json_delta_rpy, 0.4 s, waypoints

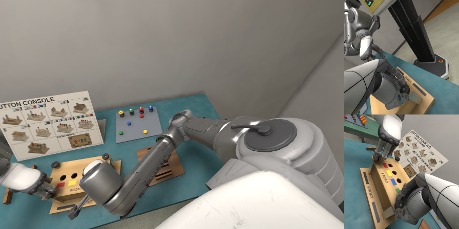R 427 47 936, 0 1 -100, 99 15 0, 18, tips 16 32 134, 27 65 135, 7 67 135, -11 47 60. L 522 223 936, 0 -1 -100, 71 70 -1, 17, tips 16 -34 134, 26 -69 135, 7 -65 134, -11 -47 60. Base. Head -38 47. Camera 119 -48 1517, 53 -42 -73, -62 -79 0

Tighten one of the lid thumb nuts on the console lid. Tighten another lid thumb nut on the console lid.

{"right": {"position": {"x": 0.6, "y": -0.2, "z": 1.1}, "rotation": {"roll": -0.3, "pitch": 0.0, "yaw": -0.2}, "grip": 0.20, "thumb": {"thumb_x": -0.1, "thumb_y": -1.3, "thumb_z": 0.0}, "index": {"index_x": -0.7, "index_y": 1.0, "index_z": 0.0}, "middle": {"middle_x": 0.0, "middle_y": 1.1, "middle_z": 0.1}, "ring": {"ring_x": 0.0, "ring_y": 0.1, "ring_z": 0.0}}, "left": {"position": {"x": -1.8, "y": 1.9, "z": 1.1}, "rotation": {"roll": 0.4, "pitch": 0.1, "yaw": -0.1}, "grip": 0.19, "thumb": {"thumb_x": 0.0, "thumb_y": 1.2, "thumb_z": 0.1}, "index": {"index_x": 0.0, "index_y": -1.2, "index_z": 0.1}, "middle": {"middle_x": 0.0, "middle_y": -1.0, "middle_z": 0.3}, "ring": {"ring_x": 0.0, "ring_y": 0.7, "ring_z": 0.3}}, "base": {"forward": -0.1, "left": 0.0, "turn_left": 0.0}, "head": {"pan": 0.1, "tilt": 0.0}}
